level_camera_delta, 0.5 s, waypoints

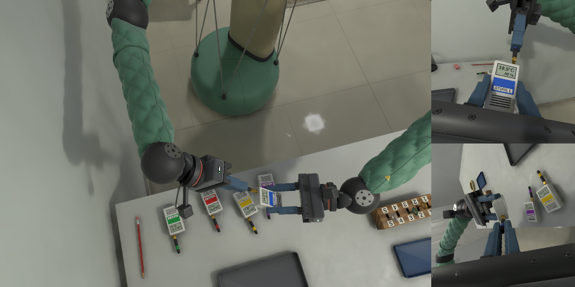R 61 706 131, 80 59 -12, -60 80 -4, 7. L 140 752 107, -98 21 -2, 2 18 98, 44. Camera 923, 0 95 32, 100 0 0

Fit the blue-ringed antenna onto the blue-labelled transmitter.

R503503499500500500493 L500500500500500500490
